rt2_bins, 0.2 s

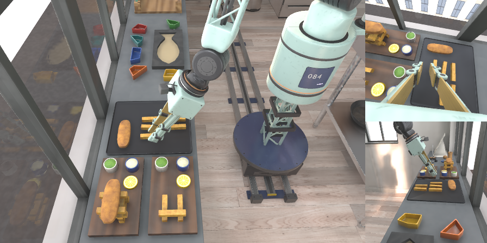R 459 -705 83, 3 -51 -86, -100 -5 -1, 26. Camera 1009 -631 793, -64 3 -76, 3 100 1

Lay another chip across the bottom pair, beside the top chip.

0 109 123 122 128 128 128 217
